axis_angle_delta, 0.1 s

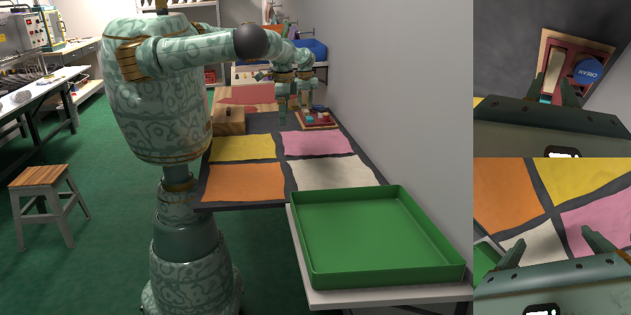R 411 19 170, 0 0 -100, 0 100 0, 110. L 475 473 67, 2 -9 -100, 98 19 0, 33. Base. Camera 503 -1197 583, -19 89 -42, 98 18 -7

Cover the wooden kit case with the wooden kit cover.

right position: 0.0 0.0 0.0
left position: -0.5 -0.9 2.3; rotation: 0.49 -0.03 -0.87 0.9
base: 0.0 0.0 0.0
